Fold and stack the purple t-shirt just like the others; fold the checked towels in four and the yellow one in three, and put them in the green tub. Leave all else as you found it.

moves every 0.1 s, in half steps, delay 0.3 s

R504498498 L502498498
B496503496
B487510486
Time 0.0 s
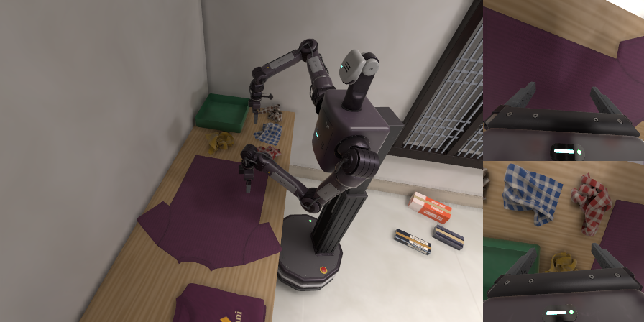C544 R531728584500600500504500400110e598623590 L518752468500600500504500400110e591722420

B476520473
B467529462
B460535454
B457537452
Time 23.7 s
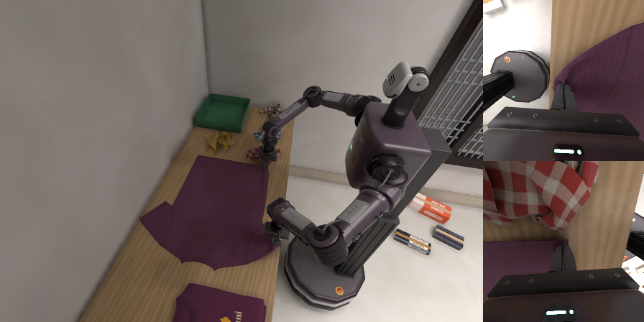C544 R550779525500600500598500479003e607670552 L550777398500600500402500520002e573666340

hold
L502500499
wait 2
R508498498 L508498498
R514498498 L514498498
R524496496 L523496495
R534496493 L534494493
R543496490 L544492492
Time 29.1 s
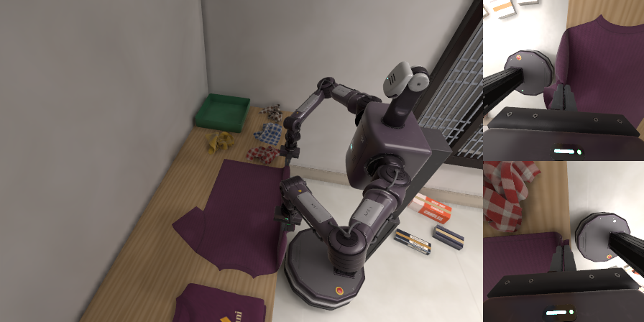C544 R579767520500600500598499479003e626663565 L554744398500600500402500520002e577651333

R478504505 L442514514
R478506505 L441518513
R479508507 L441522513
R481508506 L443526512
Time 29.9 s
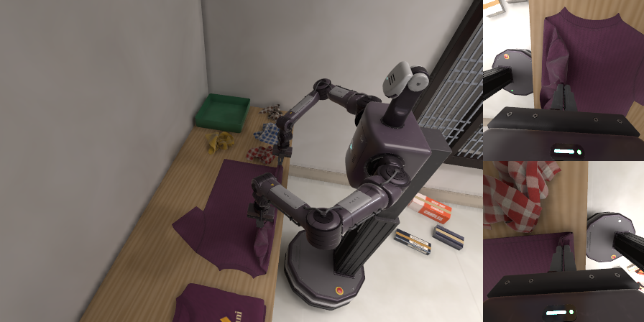C544 R569770523500600500598500479003e620665562 L527750404500600500402500520002e565654348

R489510504 L467532508e482512542
R490512503 L467532508
R492512501 L471538507
R492514502 L475540506
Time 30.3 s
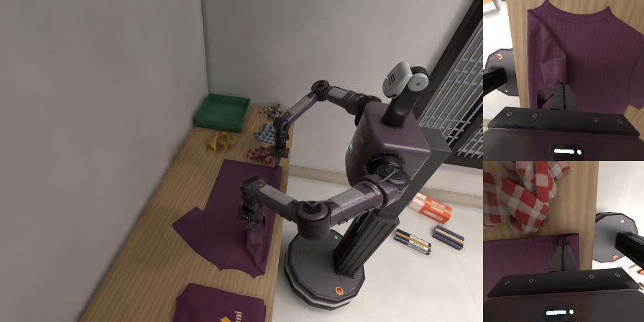C544 R565772524500600500598500479003e618666561 L518757406500600500402500520002e561656356

R492514502 L478540505
R494514502 L478538505
R494512502 L482538504
R496512501 L485534505
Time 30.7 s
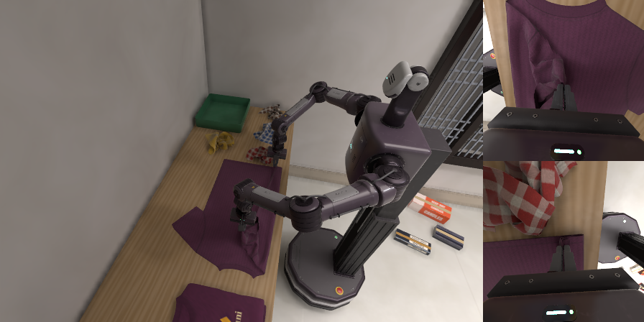C544 R563776525500600500598499479003e616668559 L511766408500600500402500520002e559662364

R496512499 L489532504
R496512499 L490532503
R496510501 L494528502
R498508501 L496522499
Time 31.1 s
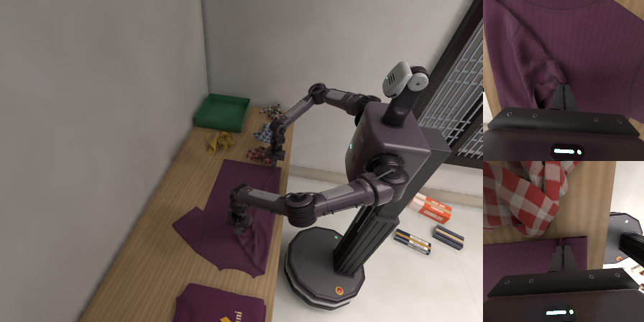C544 R561779525500600499598499479003e614669558 L506775409500600500402500520002e558667371

R502506499 L497514499
R502504499 L500508500
hold
hold
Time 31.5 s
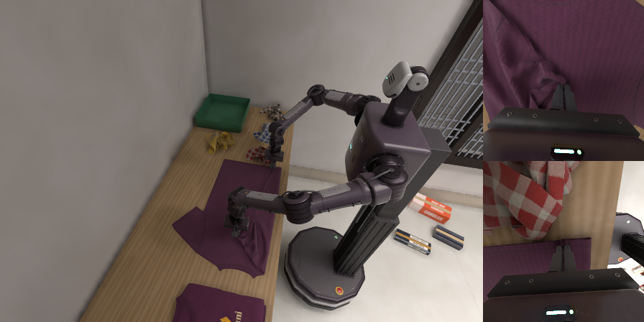C544 R560781525500600499598500479003e613670557 L504781410500600500402500520002e558671376

hold
hold
hold
L503498497
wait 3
R500502500500500500513 L502502499500500500514
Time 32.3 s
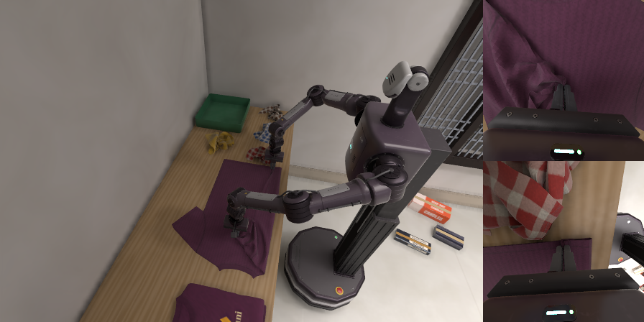C544 R560782525500600500598500479003e613670557 L504782410500600500402500520002e558671376

R498504501 L500504500
L500504500e504522513
Le508532506
Le509532503
Le510530505
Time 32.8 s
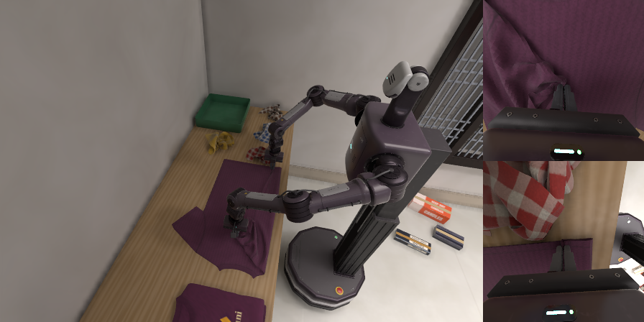C544 R559782525500600499598500479012e613671556 L504782410500600500402500520014e559673377

Le512530505
Le511528507
Le509526510
Le509526510
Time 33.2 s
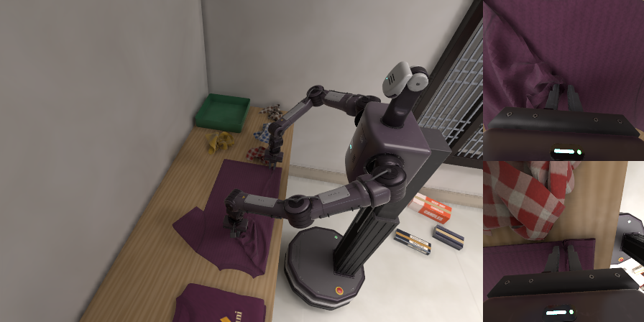C544 R559782525500600499598500479016e613671557 L504782410500600500402500520016e561680376

Le511526509
Le512524511
Le510522512
Le510522512
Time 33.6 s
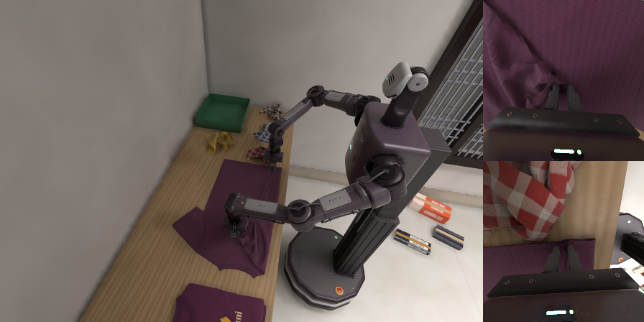C544 R559782525500600499598500479016e613671557 L504783410500600500402500520016e564685375

Le512522511
Le512522513
Le512522513
Le512522511
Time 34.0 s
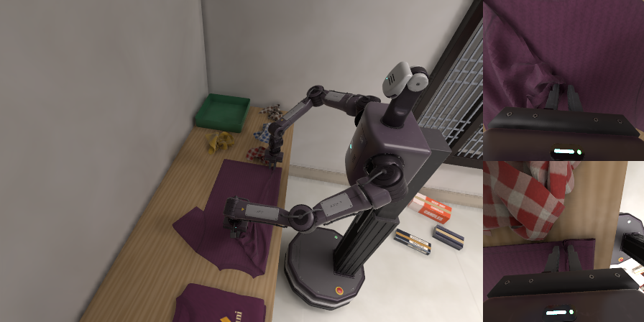C544 R559782525500600499598500479016e613671557 L504783410500600500402500520016e567691375

Le514522512
R502500499 Le515522514
Le515522514
Le517522513
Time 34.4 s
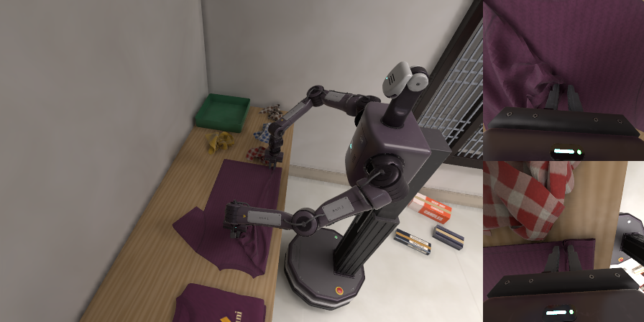C544 R559782525500600499598500479016e613671557 L504783410500600500402500520016e570696377

Le518522515
R502500499501500502517 L502498499500500500517e518522515
R500500500 L500498500e511514513
R494500502 L496498501
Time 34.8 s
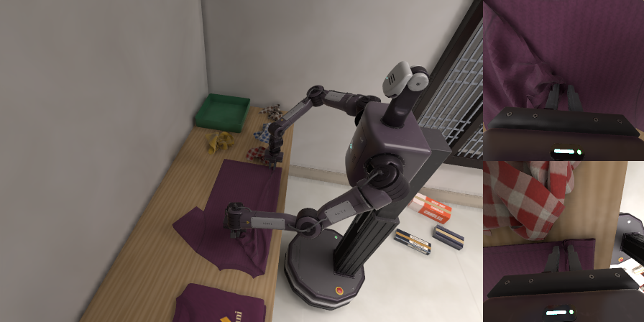C544 R559782525500600499598500479016e613671556 L504783410500600500402500520016e575702379

R490500501 L490498501
R486500502 L486498502
R482500504 L484498503
R478500503 L484498503
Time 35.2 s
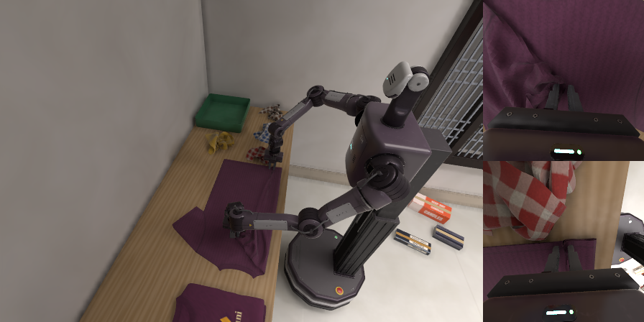C544 R558782525500600500598500479016e612671556 L503783410500600500402500521024e575703381

R476500504 L480498504
R476500504 L477498505
R472498505e472498479 L475496506
R471498507 L472496505
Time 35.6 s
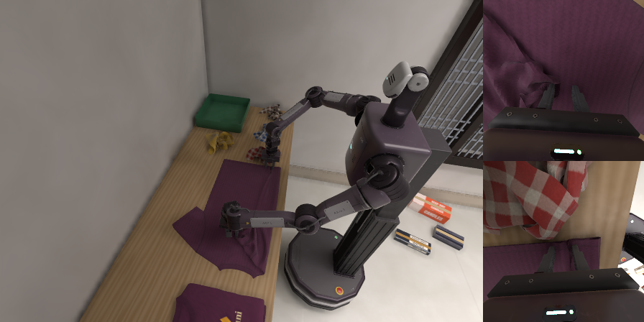C544 R554782526500600500598500479033e610671554 L498783411501600500402501520033e572699383

R468494506 L472494505
R470490505 L475488506
R472482505 L478480505e488474521
R472472505 L484470503e495490512
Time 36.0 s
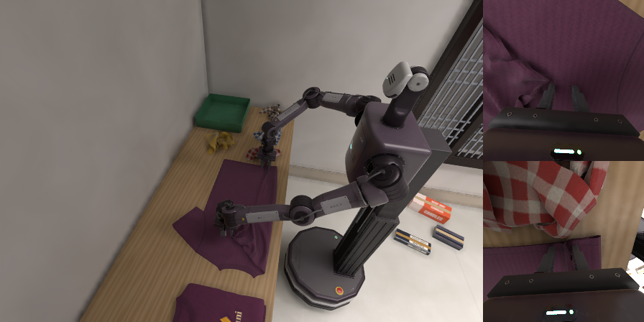C544 R547782528500600500598500479033e605671551 L491782412501600500402501520033e566691389

R472460505 L492458502e497494503
R472450505502500499500 L496446501e498496494
R476444504 L506442498e501502489
R478442503 L513442496
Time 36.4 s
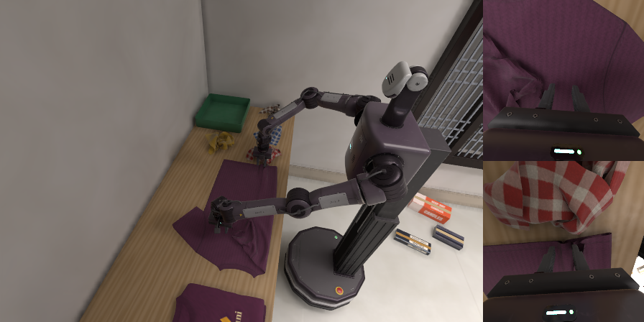C544 R541776529500600500598500479033e602669549 L486777414500600500402501521033e564688391

R484448503 L517448495
R488458502 L516458497
R494472502 L515474500
L508488499
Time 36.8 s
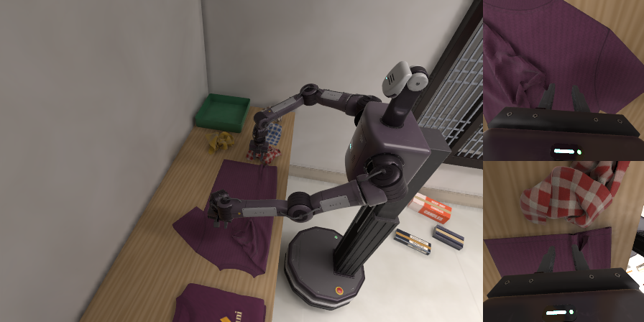C544 R535765530500600500598500479033e600663548 L487765413500600500402500520033e566691388

R502498499
hold
hold
hold
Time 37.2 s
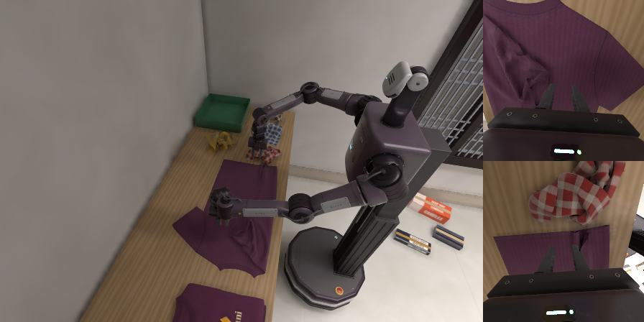C544 R534761531500600500598500479033e600662548 L488761413500600500402500520033e566691388

L506496500
L508496499
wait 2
R504498499
R510500497
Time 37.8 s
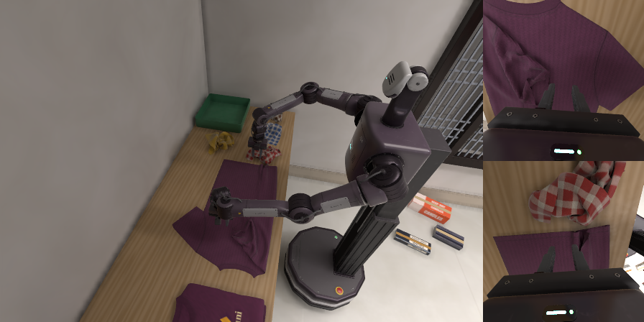C544 R534761531500600500598500479033e600662548 L489761413500600500402500520033e566692388

R519502494
R534508489
R548514485
R557522482
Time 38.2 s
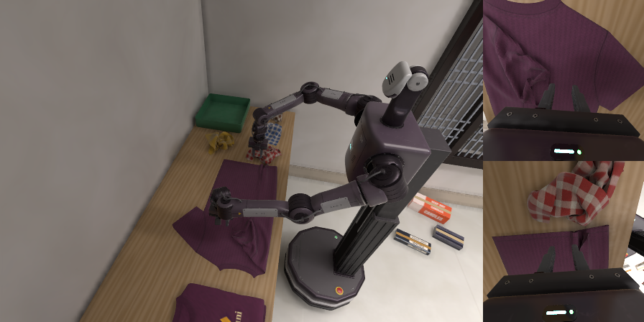C544 R536762530500600500598500479033e601662549 L489761413500600500402500520033e566692388

R561526480
R557526482
R550528484
R539532490
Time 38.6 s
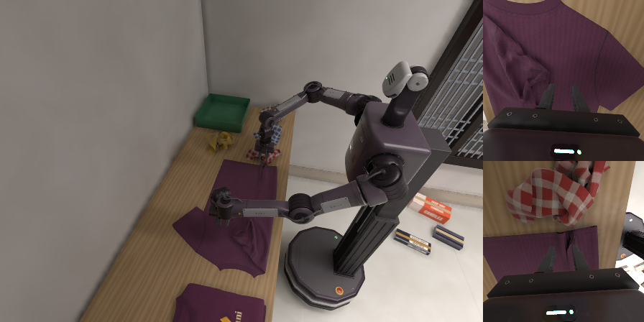C544 R547766526500600500598500479033e608664555 L489761413500600500402500520033e566692388

R533534492
R527534493e502508499
R522534495
R511528496
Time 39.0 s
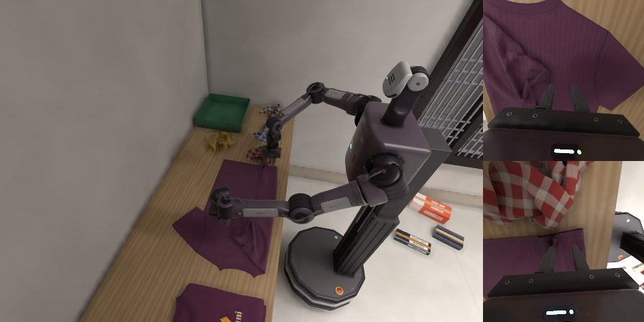C544 R556774524500600500598500479033e612667557 L489761413500600500402500520033e566691388

R506524498
R504518499
R502512499
R502506499
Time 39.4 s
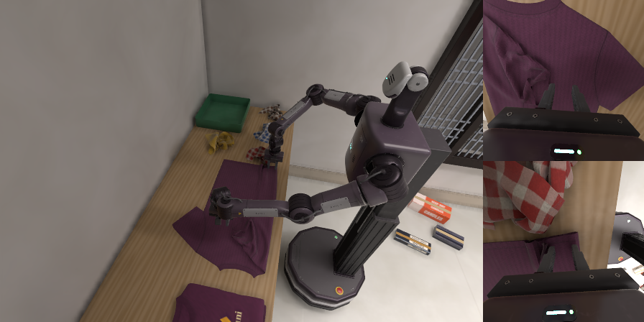C544 R559781523500600500598500479033e612669556 L489761413500600500402500520033e566692388

R502504499
hold
hold
hold
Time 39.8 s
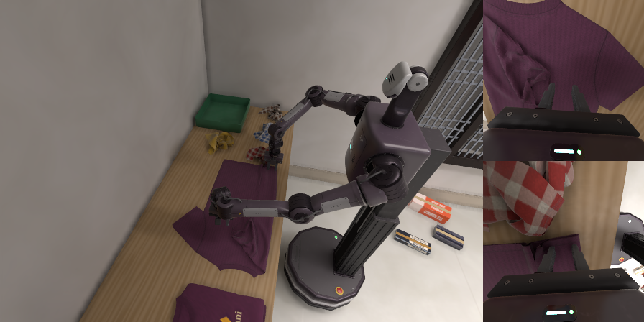C544 R559783523500600500598500479033e611671555 L489761413500600500402500520033e566692388

R504500499
R506500498
R510500497
R513498496
R518498496
R520500496
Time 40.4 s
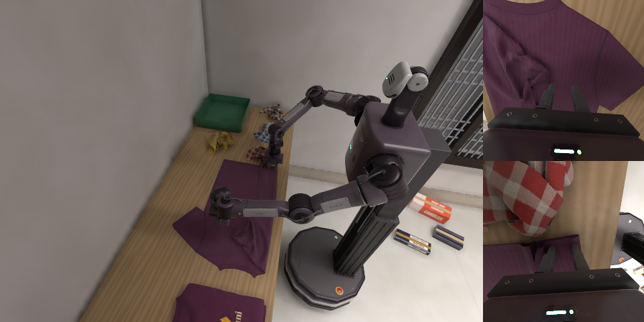C544 R559783523500600500598500479033e612671556 L489761413500600500402500520033e566692388

R520500496
R520500496
R518500496
R513500496
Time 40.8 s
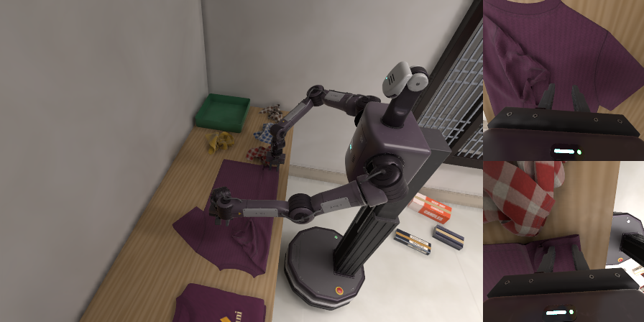C544 R563783522500600500598500479033e614670557 L489761413500600500402500520033e566692388

R510500497
R508498498
hold
R502500499
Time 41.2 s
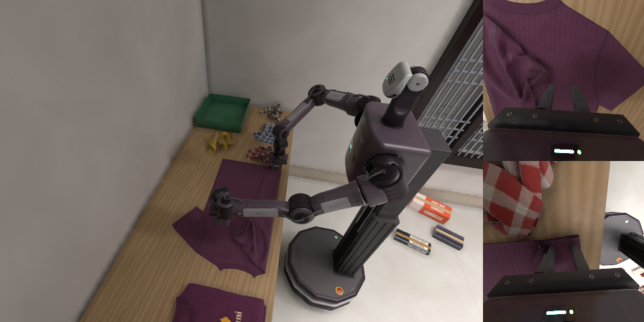C544 R566783522500600500598500479033e615671558 L489761413500600500402500520033e566692388

hold
hold
R502494499
R502490499
R502482499
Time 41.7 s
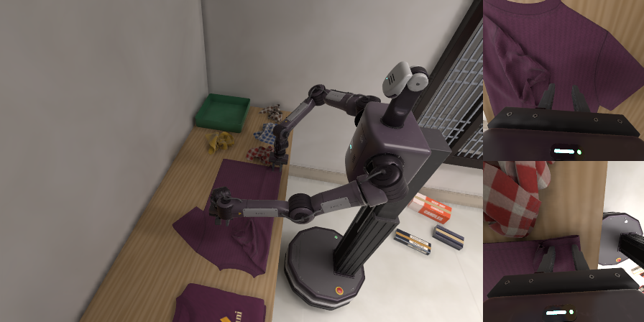C544 R566783522500600500598500479033e615670558 L489761413500600500402500520033e566692388

R502472499
R498466501
R494462500
R478462505
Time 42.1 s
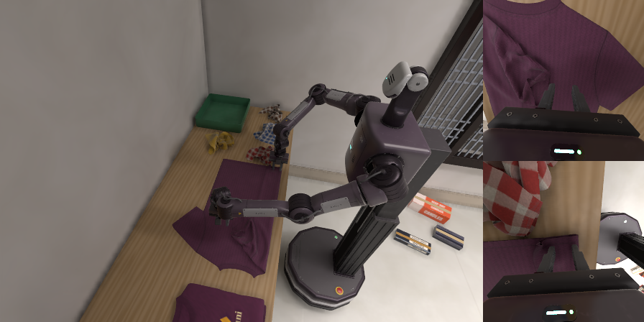C544 R566779522500600500598500479033e616669559 L489761413500600500402500520033e566692388

R461464508
R442466514
R432468518e456484474
R430472516
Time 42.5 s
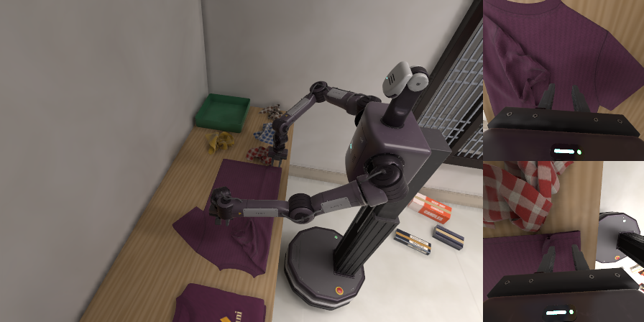C544 R561771523500600500598500479033e615666559 L489761413500600500402500520033e566692388

R436476516
R453482511
R471488507
R489494504
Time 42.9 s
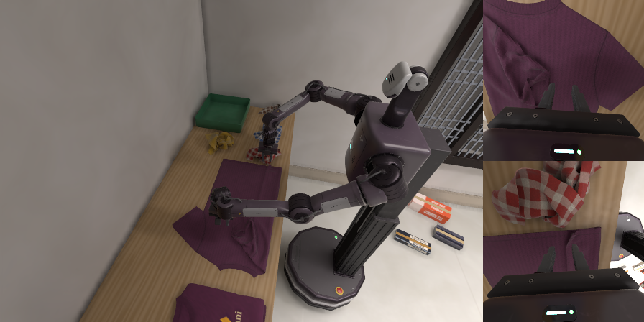C544 R546765527500600500598500479033e607663554 L488761413500600500402500520033e566692388

hold
hold
B501500500
B506500500
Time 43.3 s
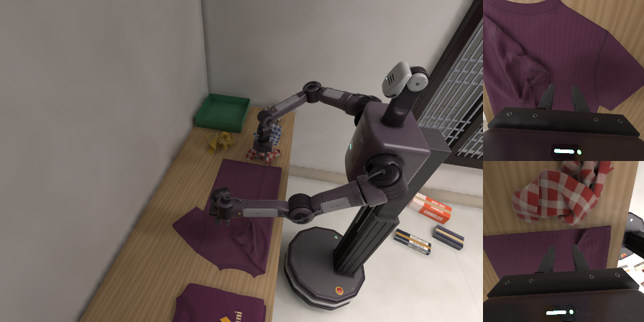C544 R542764528500600500598500479033e604663552 L489761413500600500402500520033e566692388

B513500500
B520500500
B526500500
B531500500
B535500500
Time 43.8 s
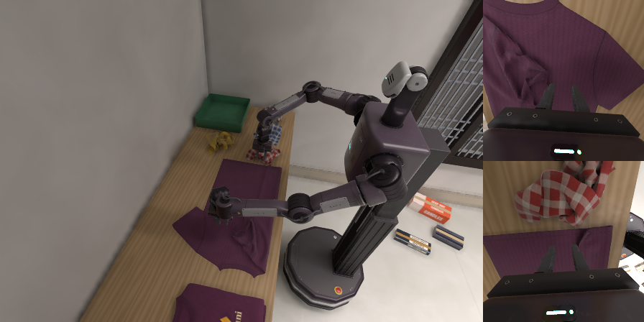C544 R539764529500600500598500479033e599663553 L486761414500600500402500520033e561691389

B539500500
B541500500
B543501500
B543501501
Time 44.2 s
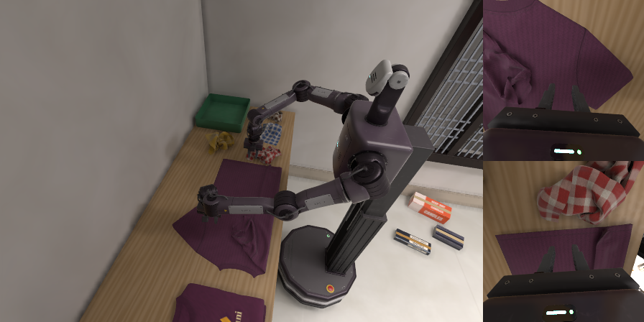C544 R524764532500600500598500479033e584663556 L471761417500600500402500520033e546692392

B543500501
B541500500
B539500500
B536500500
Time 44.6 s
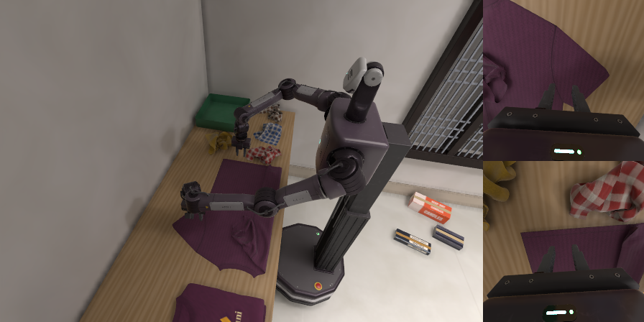C544 R505764536500600500598500479033e565663560 L452761420500600500402500520033e527692396

B531500500
B526500500
B520500500
B514500500
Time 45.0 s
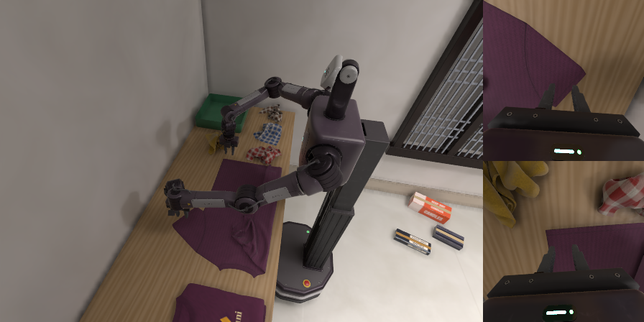C544 R488764539500600500598500479033e550663564 L435761424500600500402500520033e512692399

R504498499 L508496499 B507500500
hold
hold
hold
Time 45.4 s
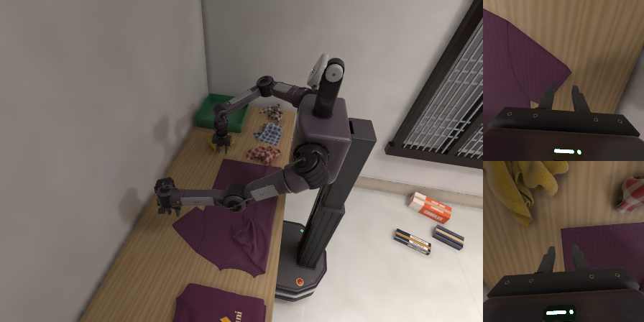C544 R480764541500600500598500479033e543663565 L427762425500600500402500520033e505692400

hold
hold
hold
hold
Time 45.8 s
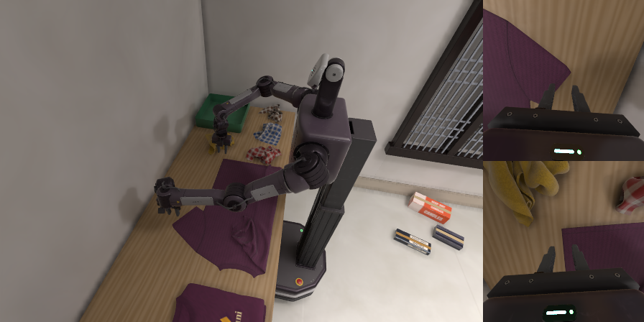C544 R481764541500600500598500479033e543663565 L428761425500600500402500520033e505692400

hold
hold
hold
R504504499 L505504496
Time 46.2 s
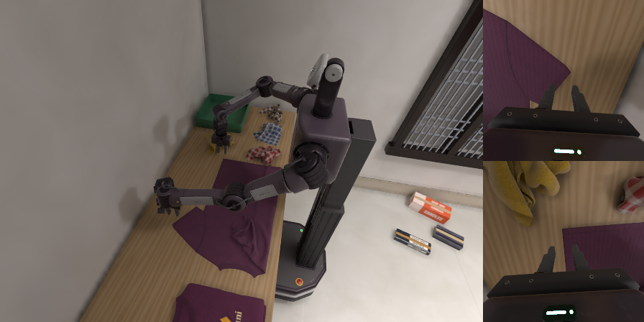C544 R480764541500600500598500479033e543663565 L428761426500600500402500520033e505692400

R508512499 L507514496
R515522500 L508528493
R519530500 L510538491
R521536500 L512546490
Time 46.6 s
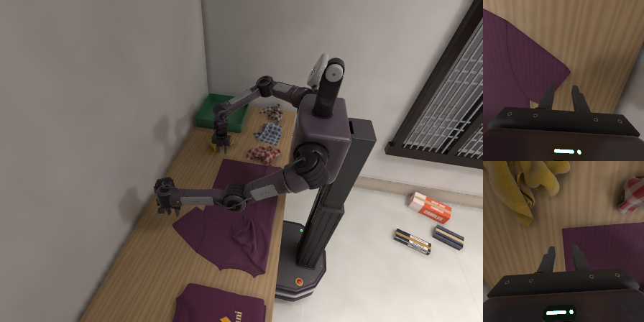C544 R481765541500600500598500479033e543663565 L428762425500600500402500520033e506692400

R521540500 L512548490
R515538500 L510542493
R508532499 L507536496501502502500
R504528499 L506530498
